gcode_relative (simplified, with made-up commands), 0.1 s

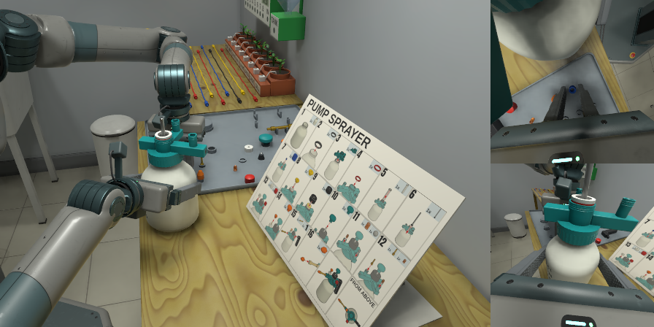R 455 188 93, 1 91 -42, 100 -1 0, 117. L 419 317 23, 0 0 -100, -98 -18 0, 31. Base. Camera 836 -485 593, -25 82 -51, 96 29 0

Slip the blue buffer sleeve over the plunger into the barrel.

T1 G91 G1 X0.0 Y0.0 Z0.0 A0.0 B0.0 C0.0 S107.5
T2 G91 G1 X0.0 Y0.5 Z-0.3 A0.0 B0.0 C0.0 S13.6
